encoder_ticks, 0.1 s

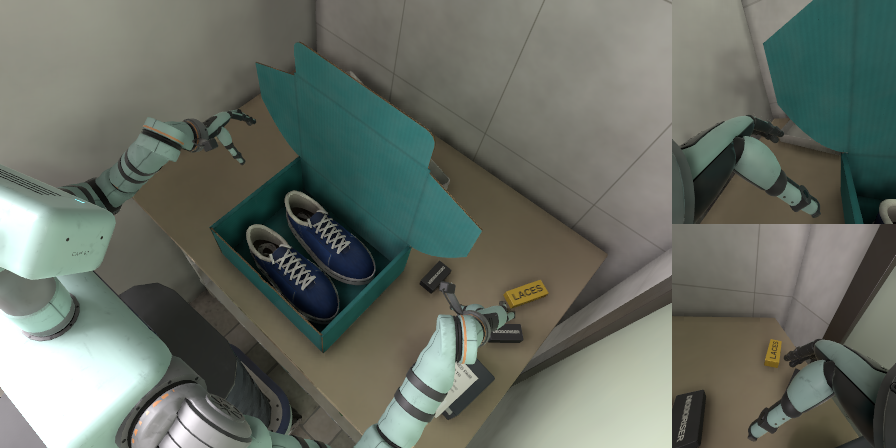R joints 22 37 11 102 51 -89 88, 562 -418 101, 38 34 -86, 67 -74 0, 81, tips 13 -10 103, 18 89 104, 3 90 105. L joints 33 29 -12 133 51 -118 116, 507 175 200, 41 -42 -81, -83 -53 -15, 81, tips 13 11 103, 18 -89 104, 4 -90 105. Torso joints 233. Base. Camera 138 -392 990, 37 31 -87, 65 -76 1
2297,2475,2177,3213,2625,1034,3048,81,13,-10,103,18,89,104,3,90,105,2420,2375,1911,3560,2629,701,3371,81,13,11,103,18,-89,104,4,-90,105,233,0,0,2048

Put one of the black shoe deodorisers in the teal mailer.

2329,2485,2151,3096,2554,1111,2990,81,13,-10,103,18,89,104,3,90,105,2420,2375,1911,3560,2629,701,3370,81,13,11,103,18,-90,104,4,-90,105,233,0,0,2048
